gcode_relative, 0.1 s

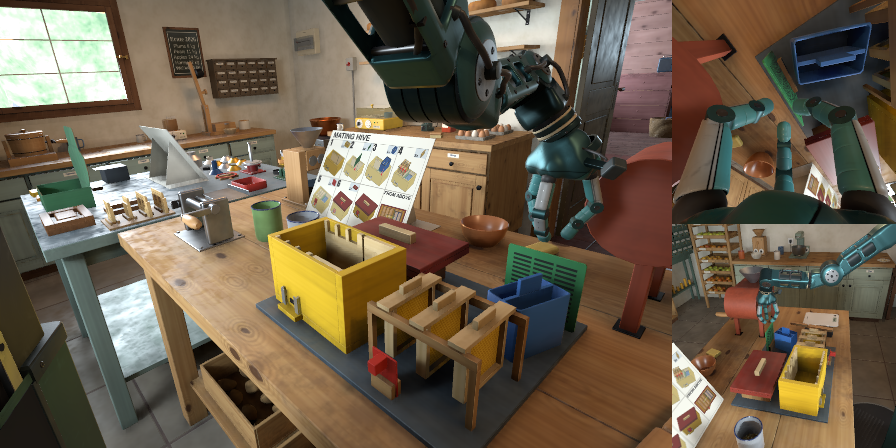R 570 265 179, -1 0 -100, -83 56 1, 27, tips 0 -23 152, 18 10 152, -18 10 152. Base. Camera 99 -202 429, 22 91 -36, 97 -25 -6

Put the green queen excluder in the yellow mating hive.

G91 G1 X0.4 Y-0.9 Z-0.1 A0.0 B0.0 C0.0 S29.2
